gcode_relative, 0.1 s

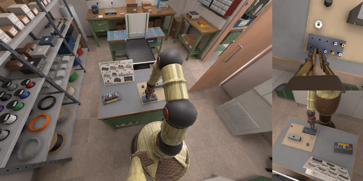R 494 -67 90, -1 0 -100, 26 -97 0, 10. Base. Camera 48 175 1028, 52 -12 -85, -22 -98 0

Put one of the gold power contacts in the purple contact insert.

G91 G1 X4.6 Y12.6 Z7.0 A0.0 B0.0 C0.0 S0.0
